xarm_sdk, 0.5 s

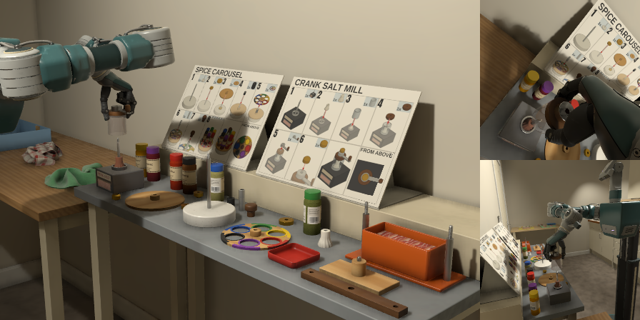R 516 117 232, 0 -1 -100, 99 -10 0, 50, tips 15 11 125, 24 75 126, 7 76 125, -10 42 56, -22 41 51. Camera -644 -1472 569, 71 66 -24, 68 -73 0
arm.set_servo_cartesian([515.6, 117.4, 231.5, -180.0, 0.5, 84.2])
arm.set_gripper_position(440)
arm.move_thumb(14.9, 10.6, 124.7)
arm.move_index(24.4, 74.9, 125.6)
arm.move_middle(6.6, 75.6, 125.2)
arm.move_ring(-10.2, 41.8, 56.0)
arm.move_little(-21.8, 41.3, 51.2)

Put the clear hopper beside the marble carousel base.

arm.set_servo_cartesian([508.8, 90.5, 230.9, -179.9, 0.6, 87.0])
arm.set_gripper_position(310)
arm.move_thumb(15.9, 33.7, 121.7)
arm.move_index(22.9, 62.8, 123.5)
arm.move_middle(6.2, 64.3, 122.2)
arm.move_ring(-10.0, 41.7, 56.5)
arm.move_little(-21.4, 41.3, 51.1)
